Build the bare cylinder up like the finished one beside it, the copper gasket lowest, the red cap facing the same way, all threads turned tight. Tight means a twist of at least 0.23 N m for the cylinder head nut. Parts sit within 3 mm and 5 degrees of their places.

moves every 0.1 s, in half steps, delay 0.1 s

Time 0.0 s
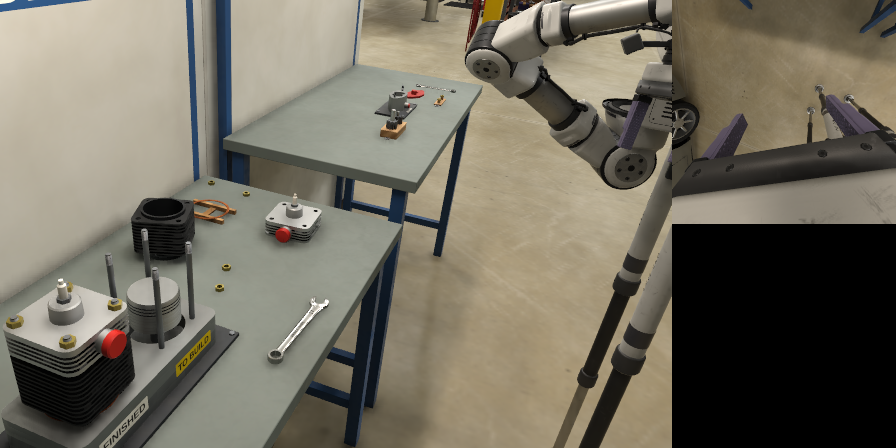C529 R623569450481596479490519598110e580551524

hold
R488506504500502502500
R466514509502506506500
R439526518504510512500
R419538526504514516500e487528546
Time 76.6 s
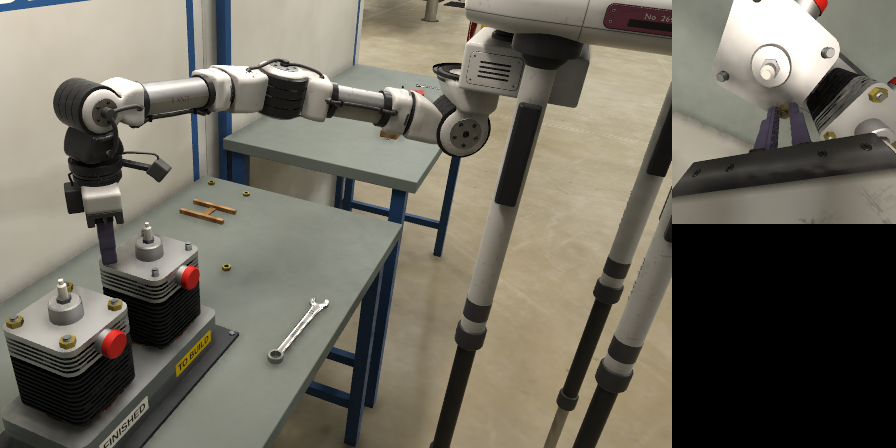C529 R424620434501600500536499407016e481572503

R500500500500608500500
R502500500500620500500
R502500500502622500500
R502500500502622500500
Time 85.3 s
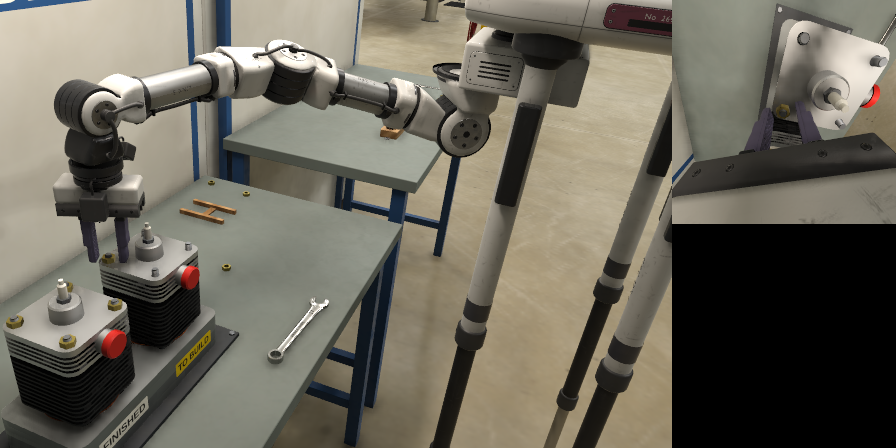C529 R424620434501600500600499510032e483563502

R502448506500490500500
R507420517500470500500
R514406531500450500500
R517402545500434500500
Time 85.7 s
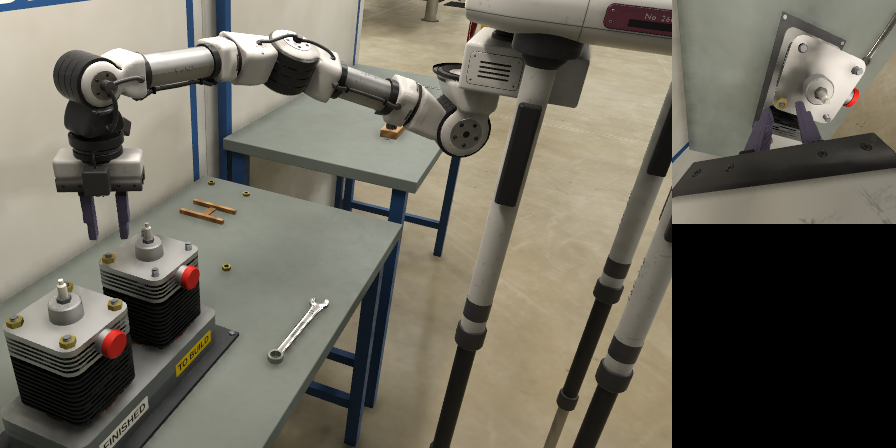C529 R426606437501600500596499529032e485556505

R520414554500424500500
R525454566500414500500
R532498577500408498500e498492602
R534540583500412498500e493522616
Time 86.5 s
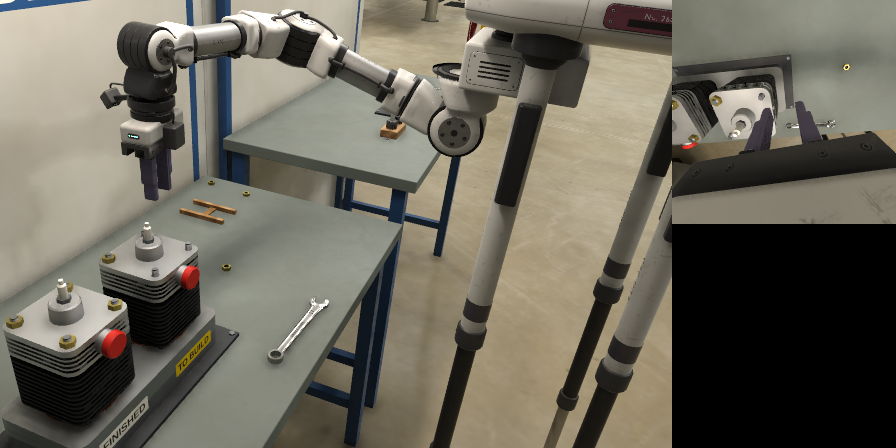C529 R438610467500600500512500599032e486557543

R529588570500434498500
R529588570500434500500
R531586571500434500500
R529584570500434500500
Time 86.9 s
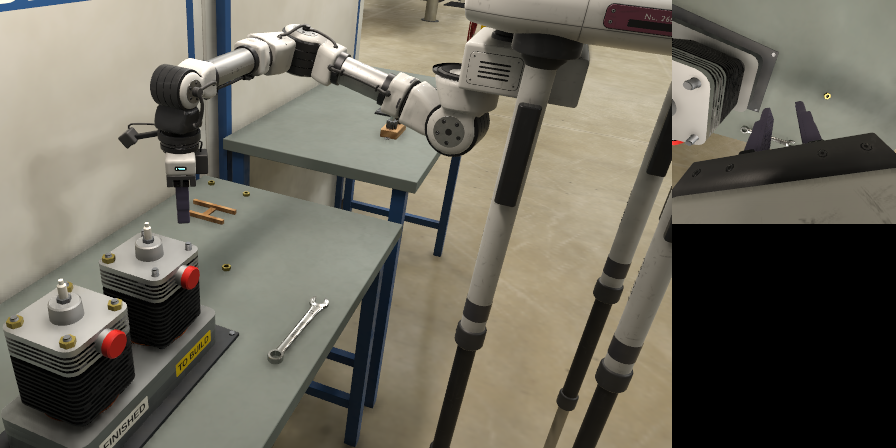C529 R443628481500600500465500594032e489567559

R529586570500434498500
R529586570500434498500
R529586570500436500500
R529584568500436500500
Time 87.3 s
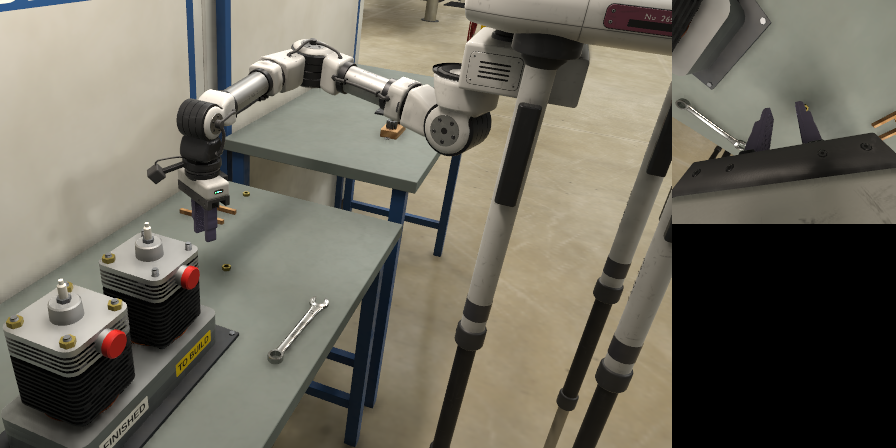C529 R449646496500600500426500568032e495576573

R527580564500438500500
R524568556500446500500
R519554546500458500500
R512538533500472500500
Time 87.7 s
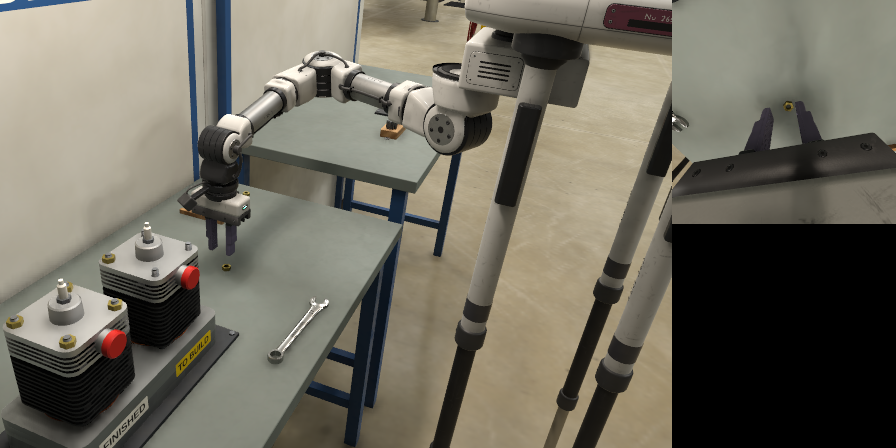C529 R454661508500600500406500535032e502583582

R508524521500482500500
R505512508500490500500
hold
hold
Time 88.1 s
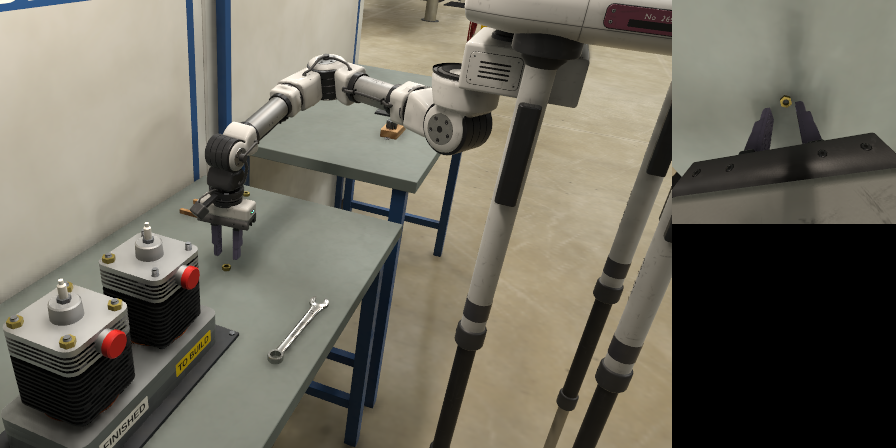C529 R455664511500600500404500526032e504585584

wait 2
R496516502
R494530504
R496534502
R500528500
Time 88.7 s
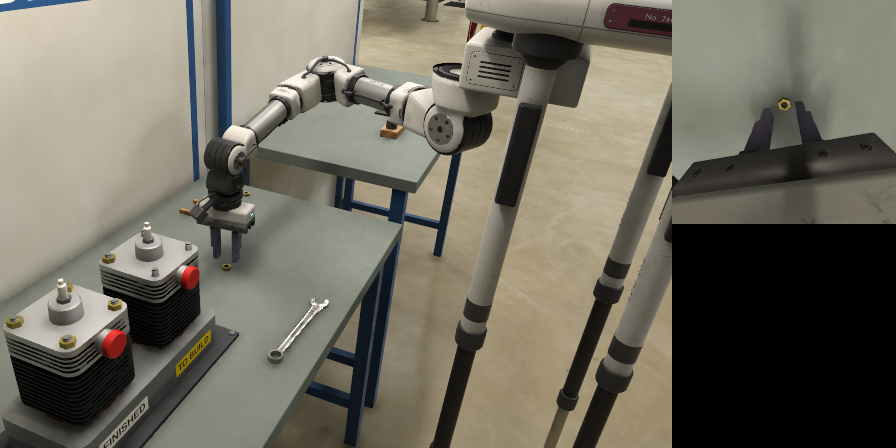C529 R454668511500600500404500527032e503587583

R500522500500502500500
R500516500
R500508500
hold
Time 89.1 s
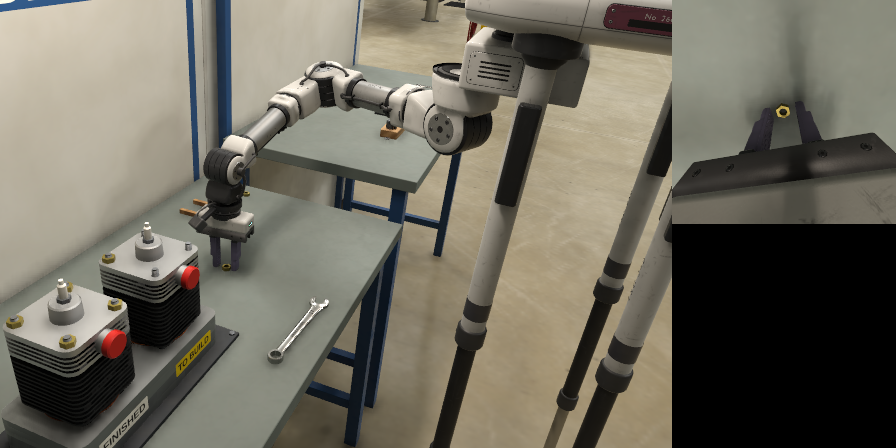C529 R454672511500600500404500528032e503589583

R500500500
hold
R500500500500500500468
hold
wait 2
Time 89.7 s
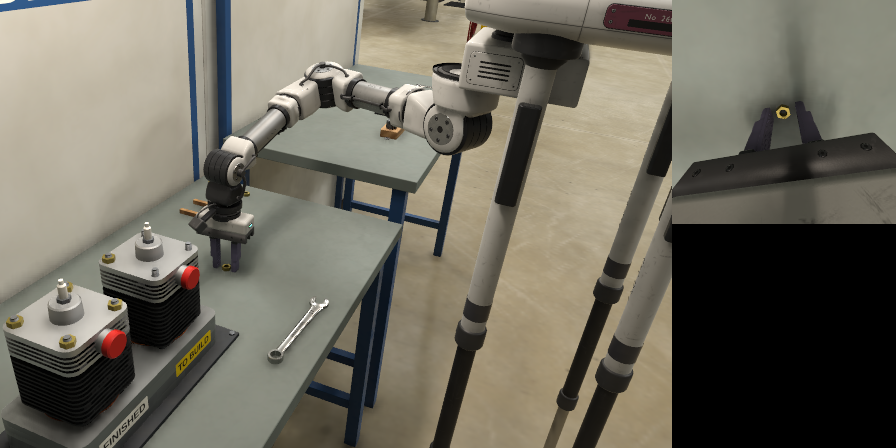C529 R454672511500600500404500528022e503589583

hold
hold
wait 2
R500480496500494500500
R499456488500482500500
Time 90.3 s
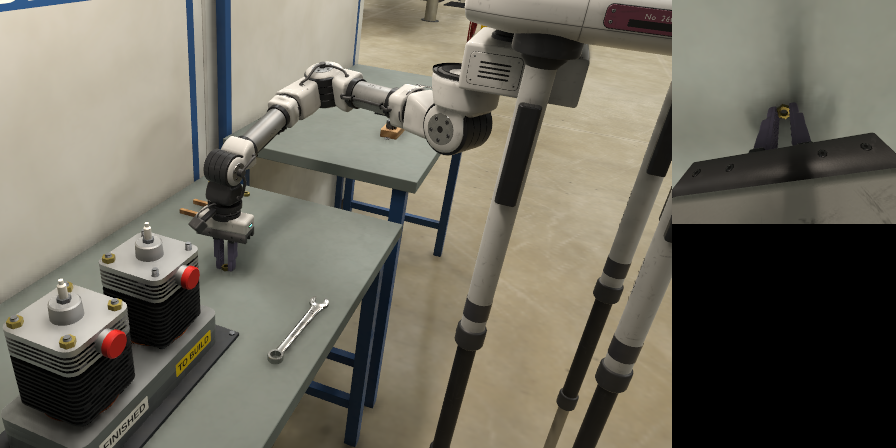C529 R454671511500600500404500526016e503588583

R498434468500456500500
R496424446500430500500e476468472
R495420431502414500500e467470459
R495420427502408500500
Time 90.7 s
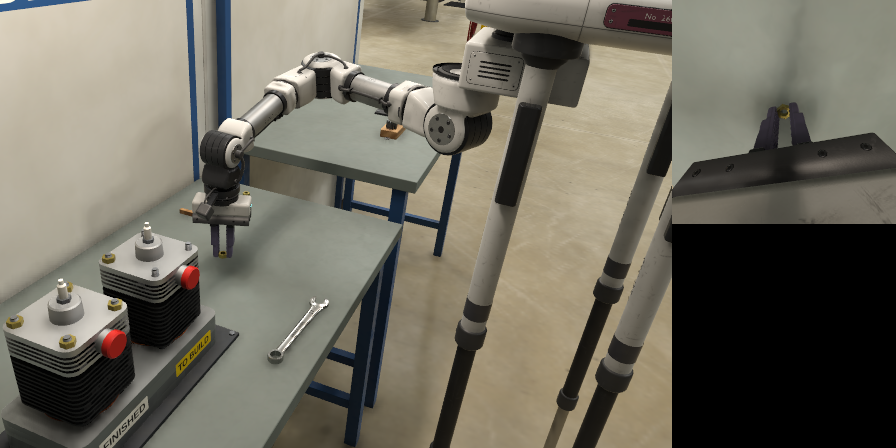C529 R454656501500600501402500482016e498581578

R495420427500406498500
R496422425500404498500
R496424423500404500500
R496426421498404500500
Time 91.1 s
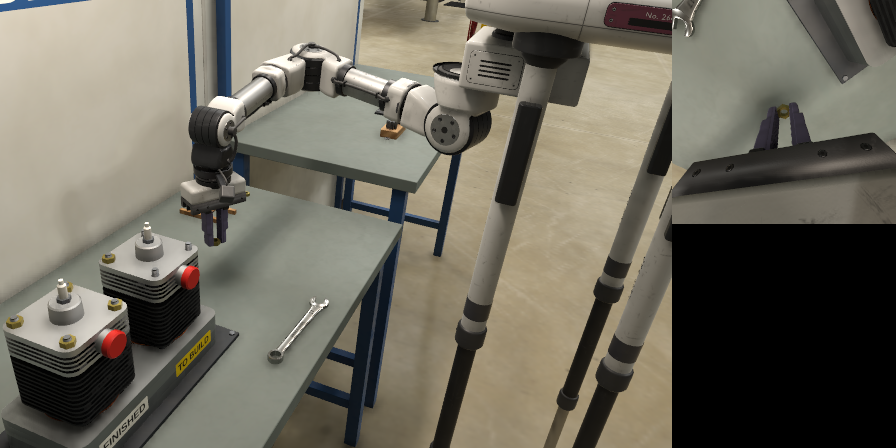C529 R453642487500600501429501430016e493576569

R494428419498404500500
R494430417500404500500
R494434415500404500500
R495438413500406500500
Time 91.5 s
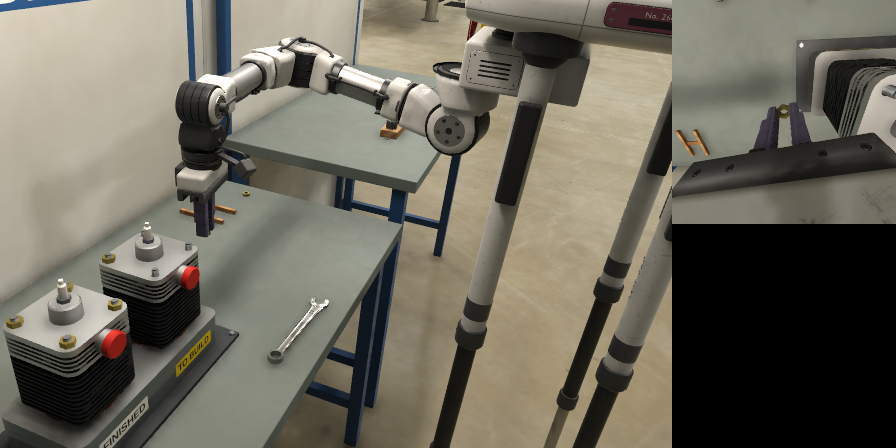C529 R452625468500600500498500400016e485570552

R497442413500408500500
R496448417500414500500
R495456429500426500500
R496468446500442500500
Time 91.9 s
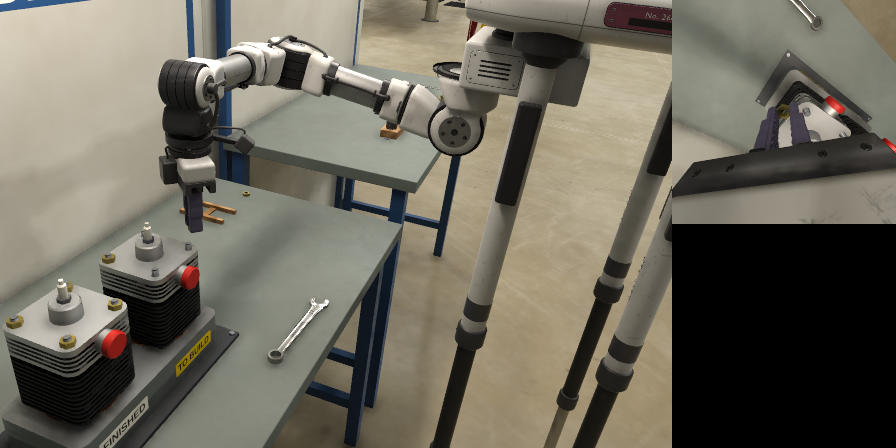C529 R451614451501600501556500417016e481567535

R497484464500460500500
R498496478500476500500
R499502490
R500502498500496502500
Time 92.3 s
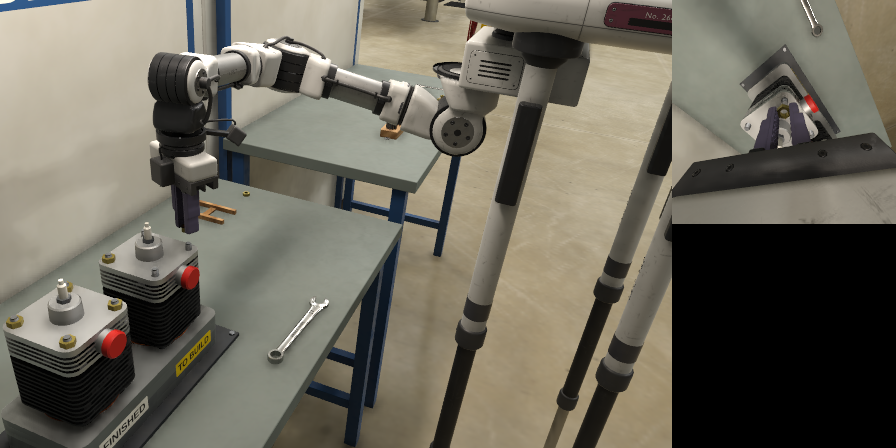C529 R451612446501600501571500430016e481567529

hold
R500500500
hold
R500504500
R500510500
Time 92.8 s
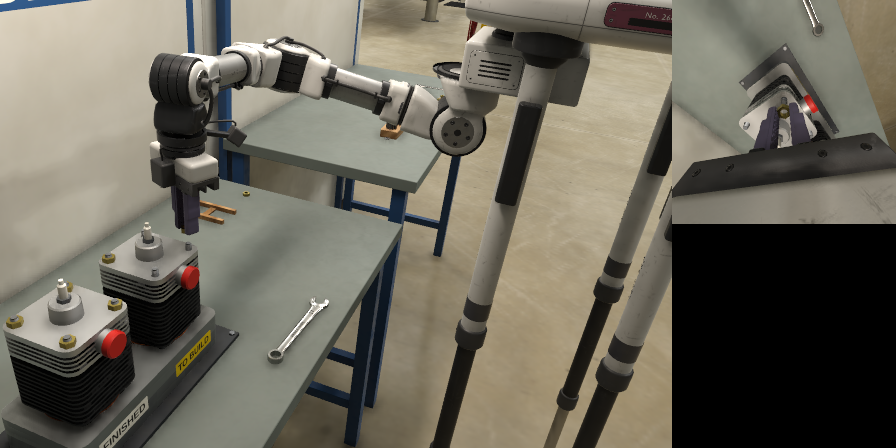C529 R451612446500600501572500430016e481567530

R500512500498500500500
R500512500
R500512502
R500512502
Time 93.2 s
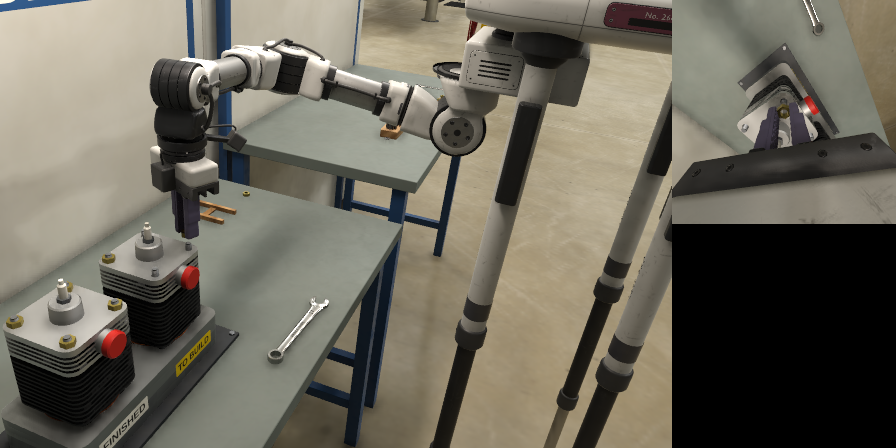C529 R451614446500600500572500430016e480569530

R500512500
R500512500
R500512500
R500512500
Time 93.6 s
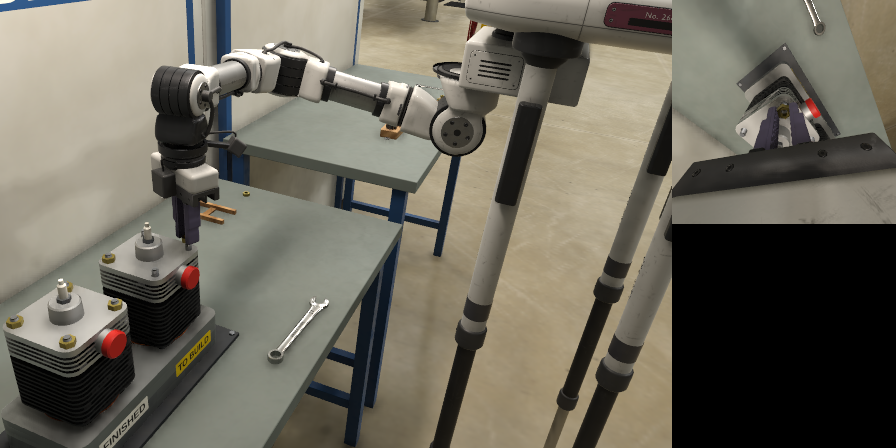C529 R451617446500600500572500430016e480570531

R500512500
R500514500
R500510500
hold
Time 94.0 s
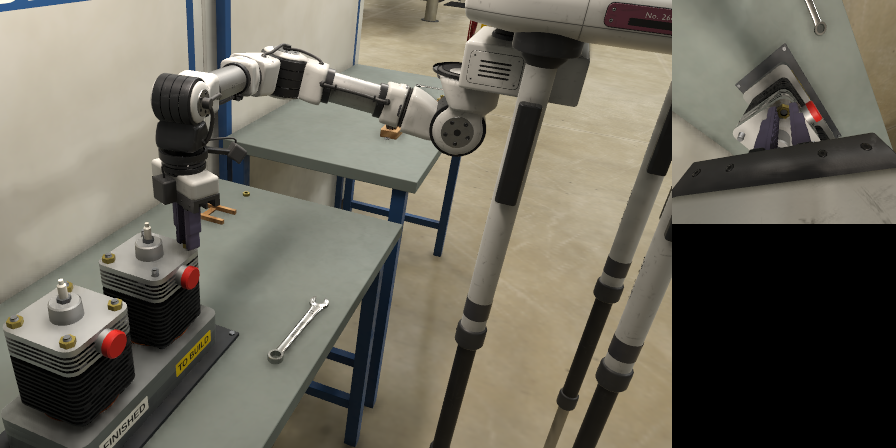C529 R451619446500600500572500430016e480571531

hold
R500502500500550500500
R500500500500598500500
R500500500500620500500
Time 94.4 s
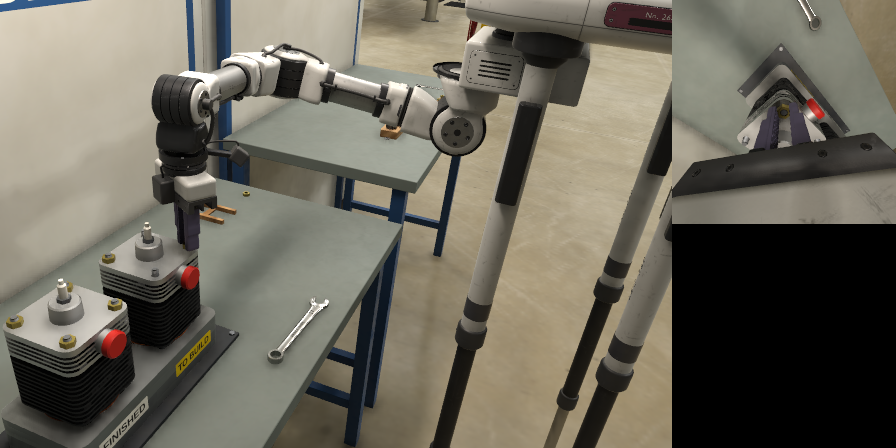C529 R451619446500600500545500411016e480570531

R500500500500622500500
R500500500500622500500
R500500500500622498500
R500500500500622498500
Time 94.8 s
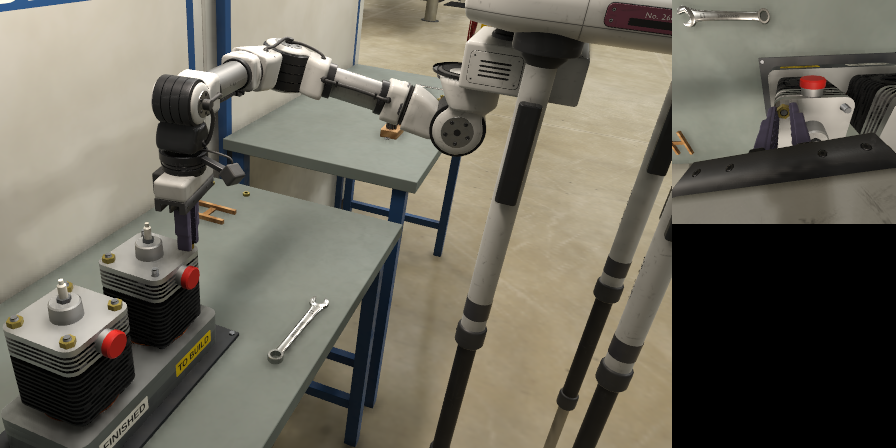C529 R451619446501600500461500408016e481566531

R500500500500622500500
R500500500500622500500
R500500500500622500500
R500500500502622500500
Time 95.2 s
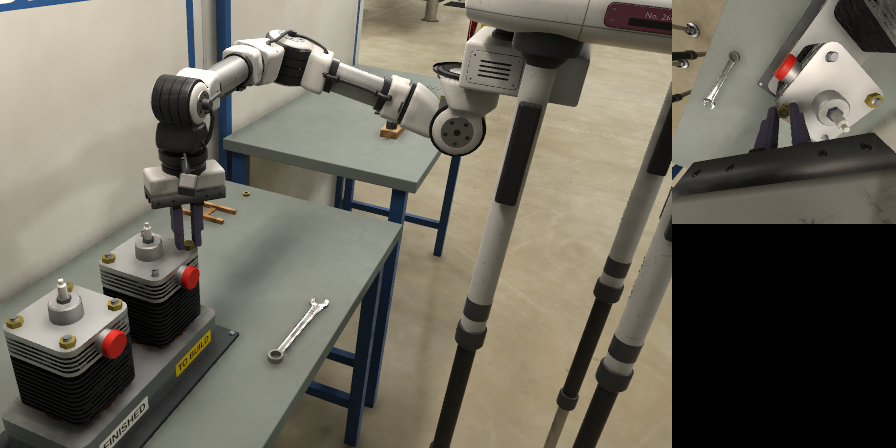C529 R451619446500600500404500471016e482562531

R500500500500622498500
R500500500500622500500
R500500500500622498500
R500500500500622498500e504488496
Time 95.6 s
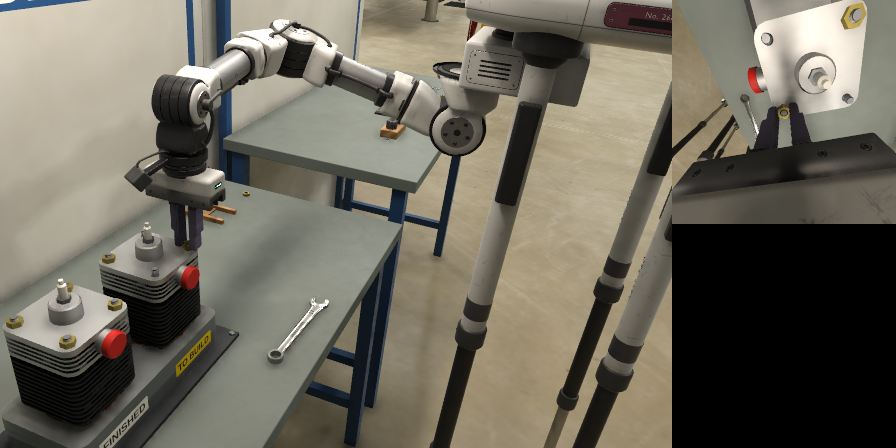C529 R451619446500600499416501554016e483558530

R500500500502622498500e502498498
R500500500502622498500
R500500500500622500500e500500500
R500500500500622500500e498506502
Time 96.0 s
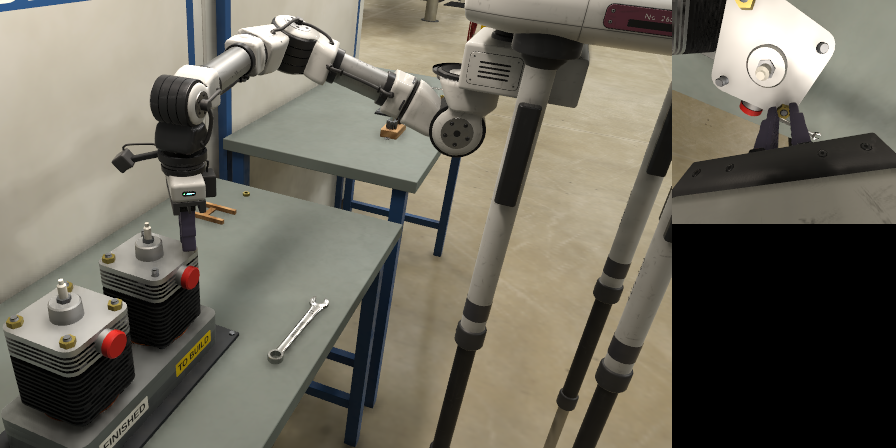C529 R451619446501600500487500599016e484557530

R500500500500622500500
R500500498500622500500e498502498
R500500498502622498500e498506500
R500500498500622498500
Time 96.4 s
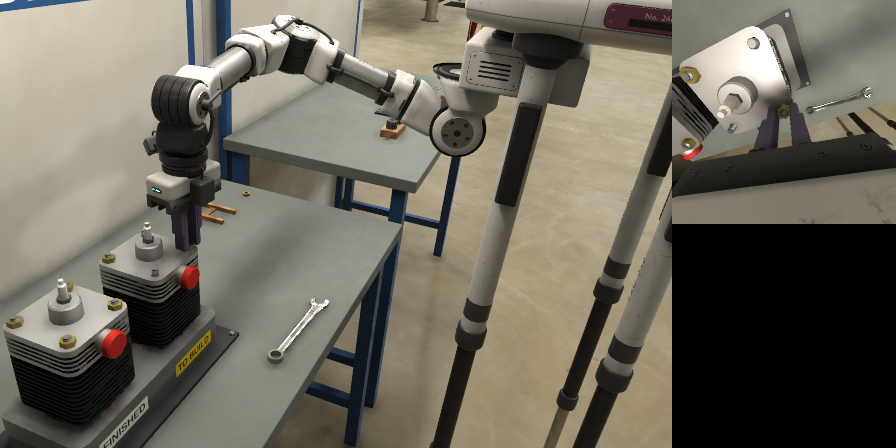C529 R451619446501600500568500573016e483558530

R500500498500614500500
R500500498500574500500
hold
R500500498500504500500
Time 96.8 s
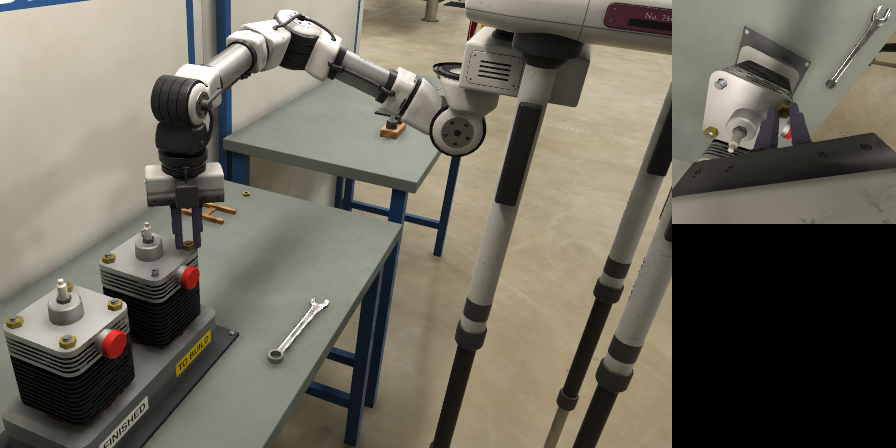C529 R451619446501600500596500527016e484554529

hold
R500500498500500500510
hold
hold
hold
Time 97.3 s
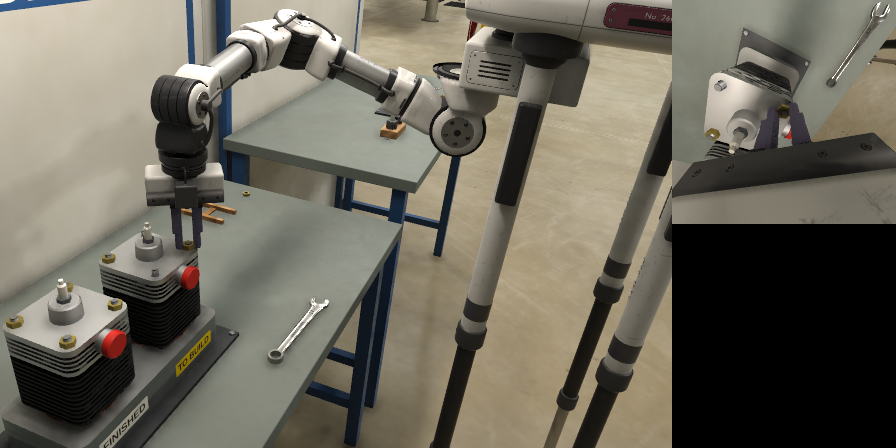C529 R451619445501600500596500527024e484554529

R500500500500490500500
R500500502500450500500
R500500502500408500500
R500502502500384500500
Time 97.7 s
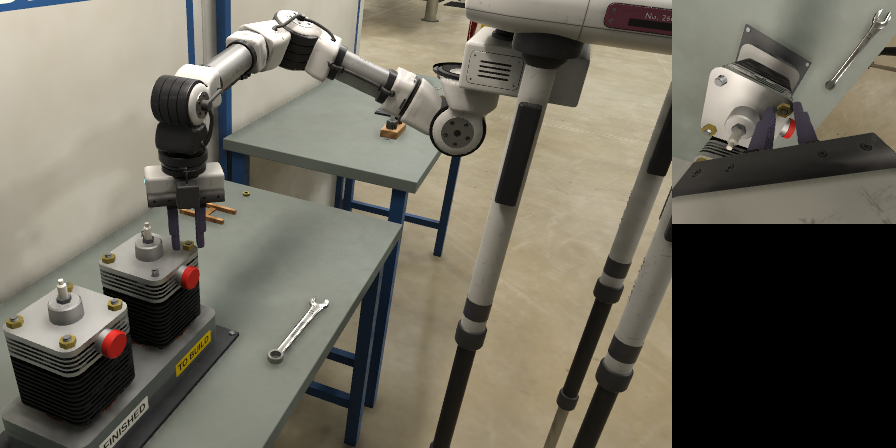C529 R451619445501600500588500548026e484556530

R498500500500378500500
R500502500500378500500
R500500500498378502500
R500500500498378500500
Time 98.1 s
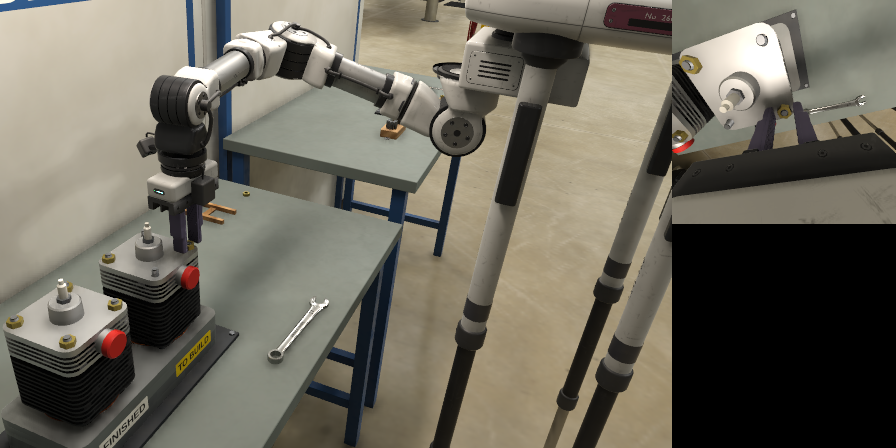C529 R451620446501600500520500598026e482561531

R500500500500378500500
R502502500500378500500
R500500500500378502500
R500500500500378502500
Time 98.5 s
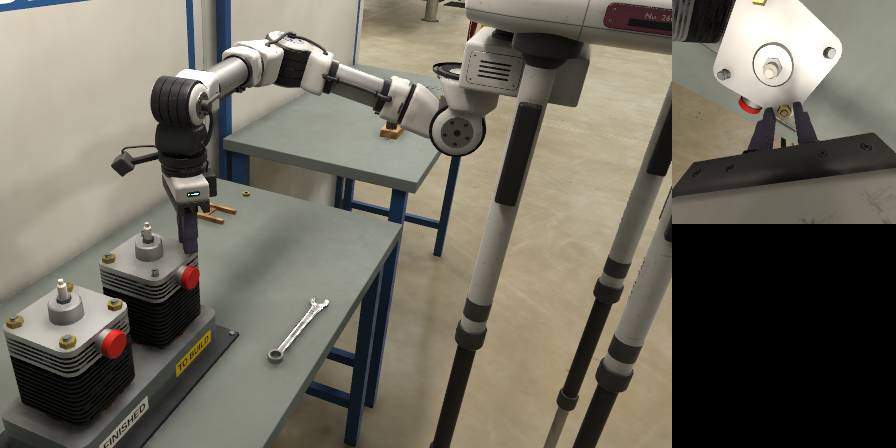C529 R451620446501600500438501579026e481566531

R500500500500378500500
R500500500500378500500
R500500500500378500500
R500500500500378500500e496522500
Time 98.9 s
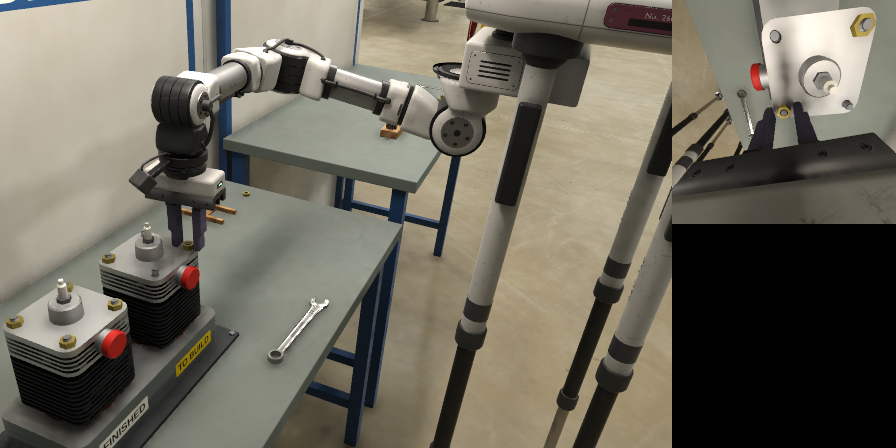C529 R451620446500600500400500503026e480569531

R500500500500378500500
R500500500498378500500
R500500500500378500500
R500500500500378500500
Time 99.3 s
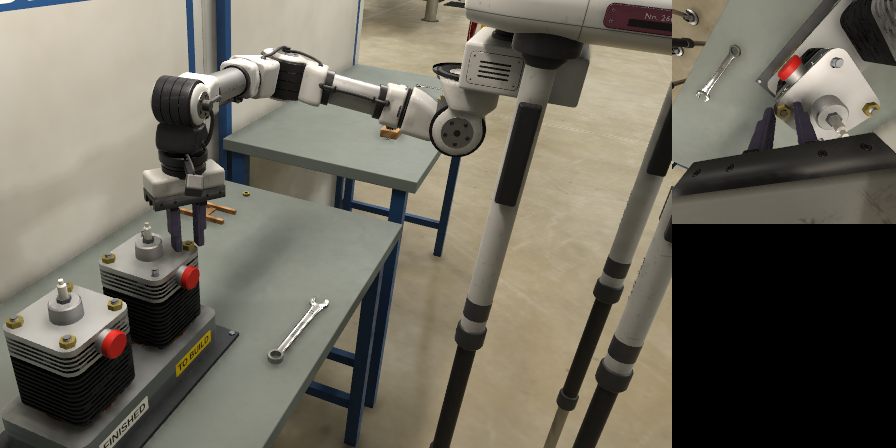C529 R451620446501600500433500426026e480573531

R500500500500378500500
R500500500500378500500
R500500500500378500500
R500500500500378500500
